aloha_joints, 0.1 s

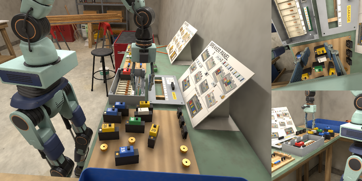R joints -15 30 -14 111 12 40 72, 482 32 128, 0 1 -100, 98 21 0, 58. Torso joints 451. Base. Camera 580 -583 486, -17 83 -53, 98 21 1
[-0.265, 0.523, -0.244, 1.946, 0.202, 0.700, 1.255, 0.42, 0.451, 0.000, 0.000, 0.000]

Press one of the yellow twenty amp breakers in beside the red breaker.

[-0.191, 0.571, -0.244, 1.895, 0.206, 0.695, 1.177, 0.42, 0.451, 0.000, 0.000, 0.000]
